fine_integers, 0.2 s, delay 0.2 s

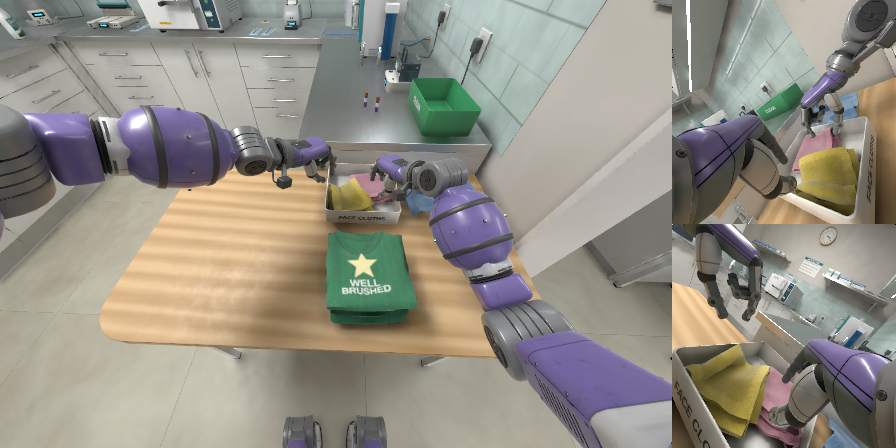R 641 -117 877, 29 19 -94, 87 36 34, 25, tips 15 19 125, 15 74 125, 6 44 74, -10 40 66. L 633 23 927, 27 -29 -92, -61 68 -40, 10, tips 15 -29 124, 15 -65 125, 6 -43 74, -10 -40 66. Base. Head 0 52. Camera 161 0 1310, 62 0 -78, 0 -100 0
64124,-11744,87740,16344,24767,4849,2470,1494,1935,12452,1483,7426,12544,621,4386,7444,-991,4017,6612,63268,2323,92737,-10564,27408,-5679,1012,1536,-2890,12419,1507,-6476,12548,631,-4328,7423,-997,-4050,6584,0,0,0,-17,9019

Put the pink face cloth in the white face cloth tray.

64825,-12066,87805,18171,23957,3871,3204,1482,1461,12452,1487,7923,12546,617,4377,7394,-990,4018,6588,62846,815,92078,-10468,28645,-5193,875,1531,-2951,12417,1485,-6457,12544,624,-4339,7446,-997,-4067,6603,0,12,0,-13,9017
